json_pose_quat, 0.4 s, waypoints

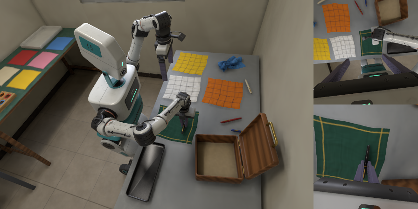R 457 -36 33, 0 0 -100, 100 -6 0, 13. L 370 49 413, 0 0 -100, 0 -100 0, 128. Base. Camera 594 -657 1052, -27 57 -77, 96 25 -15
{"right": {"position": [0.457, -0.036, 0.033], "rotation": [0.000, 0.727, 0.687, -0.001], "gripper": 0.013}, "left": {"position": [0.370, 0.049, 0.413], "rotation": [0.000, 1.000, 0.001, 0.000], "gripper": 0.128}, "base": [0.000, 0.000, 0.000]}

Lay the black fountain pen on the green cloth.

{"right": {"position": [0.457, -0.028, 0.016], "rotation": [-0.001, 0.727, 0.687, 0.001], "gripper": 0.010}}
